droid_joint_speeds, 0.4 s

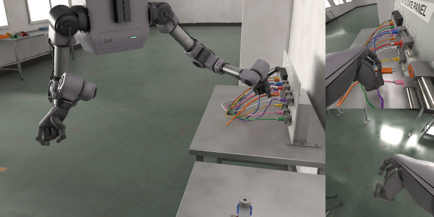R joints -23 5 136 -26 -110 138, 268 -391 217, 53 -9 -84, -64 -69 -33, 12, tips 15 28 108, 23 65 109, 5 43 74, -11 40 66, -27 38 60. L joints -2 46 81 10 -98 154, 328 702 170, 27 33 -90, 87 -48 8, 0, tips 15 -36 107, 21 -53 109, 5 -45 62, -12 -43 56, -28 -40 50. Torso joints 643. Base. Camera 1305 -612 710, -78 52 -35, 56 83 -4

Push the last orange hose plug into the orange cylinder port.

[0.00, 0.00, 0.00, 0.00, 0.00, 0.00, 0.88, 0.000, 0.000, 0.000, 0.000, 0.000, 0.000, 0.000, 0.000, 0.000, 0.000, 0.000, 0.000, 0.000, 0.000, 0.000, 0.20, -0.07, -0.21, -0.11, 0.05, -0.13, 1.00, 0.000, 0.000, 0.000, 0.000, 0.000, 0.000, 0.000, 0.000, 0.000, 0.000, 0.000, 0.000, 0.000, 0.000, 0.000, 0.000, 0.000, 0.000, 0.000]
